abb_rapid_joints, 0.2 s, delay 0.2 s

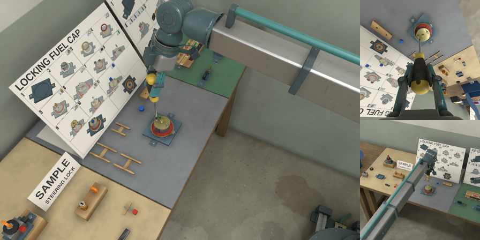R joints 32 94 179 179 15 -82 -54, 812 -402 206, 30 12 -95, -38 93 0, 32. Torso joints 703. Base. Camera 748 157 828, -2 -58 -81, -100 2 1
MoveAbsJ [31.7,93.7,179.3,178.9,15.1,-82.4,-54.3], vmax, fine, tool0;
g_MoveTo 32.1;
Set_torso [702.9];
Set_base [0.0,0.0,0.0];

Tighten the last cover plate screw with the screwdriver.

MoveAbsJ [26.8,93.7,166.6,166.3,-4.6,-75.4,13.2], vmax, fine, tool0;
g_MoveTo 19.7;
